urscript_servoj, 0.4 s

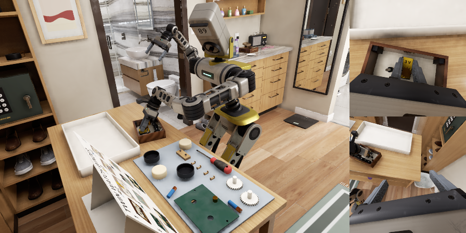R joints 92 116 -34 129 -64 87 -9, 266 -391 1155, 73 7 -68, 38 -86 33, 110. L joints 80 8 -90 94 -135 87 77, 503 -40 854, 57 0 -82, -13 -99 -9, 25. Torso joints 327. Base. Camera 751 995 1408, -36 -83 -43, -90 43 -8
servoj([1.6019, 2.0294, -0.5933, 2.2448, -1.1114, 1.5215, -0.1515]) # right
rq_move(0) # right
servoj([1.3996, 0.1451, -1.5626, 1.6424, -2.3492, 1.5252, 1.3475]) # left
rq_move(198) # left
set_torso([0.327])
set_base([0.000, 0.000, 0.0000])

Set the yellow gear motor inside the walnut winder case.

servoj([1.3633, 0.2053, -1.5554, 1.7100, -2.4123, 1.4546, 1.4054]) # left
rq_move(255) # left
set_base([0.000, 0.000, 0.0003])
